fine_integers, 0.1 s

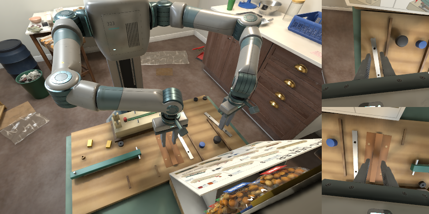R 649 37 58, 0 0 -100, -7 -100 0, 37. L 655 329 50, 0 0 -100, 21 -98 0, 31. Base. Camera 982 -131 688, -63 25 -73, 36 93 0
64938,3687,5790,-31388,1092,71,3658,65516,32858,5045,31222,3386,-7,3050,0,0,0

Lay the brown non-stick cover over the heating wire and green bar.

64861,3644,5488,-31393,1100,-19,3658,65482,32868,5068,31219,3386,-4,3050,0,1,1
